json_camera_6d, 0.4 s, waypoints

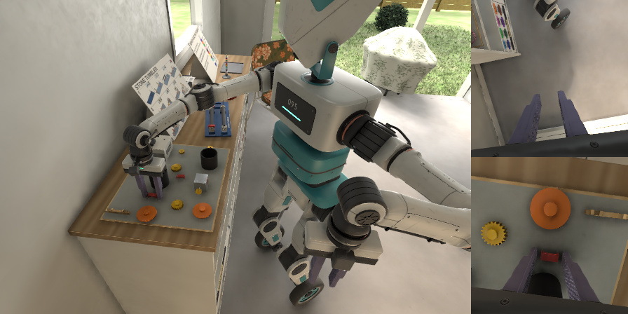R -304 136 961, -2 76 64, -99 -10 9, 46. L 192 267 580, -2 77 64, 99 12 -11, 32. Base. Camera 750, 2 -77 -64
{"right": {"position": [-0.304, 0.136, 0.961], "rotation": [-0.134, 0.636, -0.760, -0.991, -0.103, 0.088], "gripper": 0.046}, "left": {"position": [0.192, 0.267, 0.580], "rotation": [0.161, -0.631, 0.759, 0.987, 0.118, -0.110], "gripper": 0.032}, "base": [0.000, 0.000, 0.000]}

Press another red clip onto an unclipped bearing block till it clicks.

{"right": {"position": [-0.304, 0.136, 0.960], "rotation": [-0.133, 0.635, -0.761, -0.991, -0.102, 0.088], "gripper": 0.000}, "left": {"position": [0.193, 0.268, 0.580], "rotation": [0.161, -0.631, 0.759, 0.987, 0.118, -0.111], "gripper": 0.032}, "base": [0.000, 0.000, 0.000]}
